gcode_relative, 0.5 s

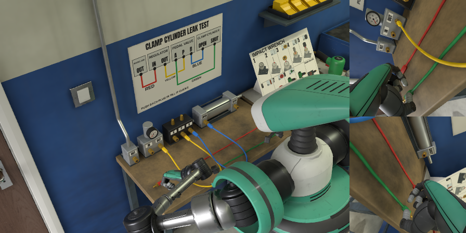R 418 -383 16, -1 -47 -88, 100 -3 1, 8, tips 17 31 106, 18 63 108, 6 43 74, -10 40 66, -21 39 60. L 434 197 15, 2 47 -88, -100 3 -1, 7, tips 18 -31 106, 18 -63 107, 7 -43 74, -10 -40 66, -22 -39 60. Base. Camera -374 671 1139, 66 -43 -62, -58 -81 -6

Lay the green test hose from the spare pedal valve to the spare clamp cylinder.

T1 G91 G1 X0.6 Y0.5 Z-16.8 A0.0 B0.0 C0.0 S7.7
T2 G91 G1 X-0.2 Y-1.1 Z-16.0 A0.1 B-0.2 C0.1 S7.6
